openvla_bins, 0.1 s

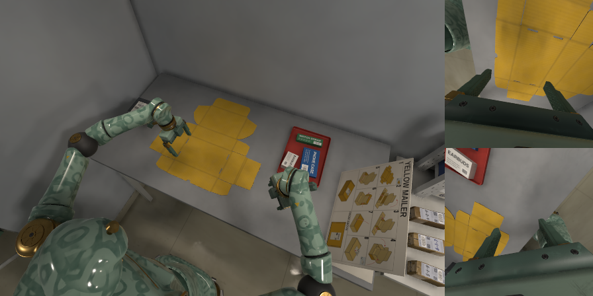R 199 178 849, -5 39 92, 28 89 -36, 80. L -180 -20 1014, 28 59 76, 42 -79 45, 110. Base. Camera 1029, -4 -51 -86

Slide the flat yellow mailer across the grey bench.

128 132 134 128 128 128 186 128 131 134 128 128 128 255 128 128 128
